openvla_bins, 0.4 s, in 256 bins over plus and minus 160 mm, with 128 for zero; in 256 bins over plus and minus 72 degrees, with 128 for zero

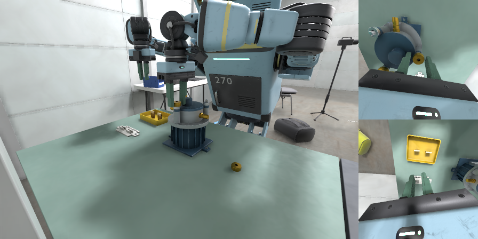R -164 -197 761, 1 93 37, 92 13 -37, 18. L -8 -56 521, 0 93 36, -76 23 -61, 38. Base. Camera 311, -1 -93 -36

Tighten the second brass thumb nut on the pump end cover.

128 128 128 128 128 128 41 128 128 128 128 139 132 31 128 128 128
